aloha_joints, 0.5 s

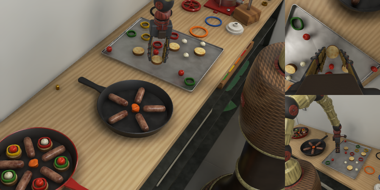R joints 27 32 39 81 1 28 -126, 548 -260 64, 0 1 -100, 99 15 0, 50. Torso joints 411. Base. Camera 621 1237 1226, -1 -73 -68, -100 -5 7
[0.469, 0.550, 0.676, 1.420, 0.014, 0.495, -2.203, 0.38, 0.411, 0.000, 0.000, 0.000]

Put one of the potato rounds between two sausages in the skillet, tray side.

[0.299, 0.429, 0.695, 1.531, 0.015, 0.491, -2.302, 0.35, 0.411, 0.000, 0.000, 0.000]
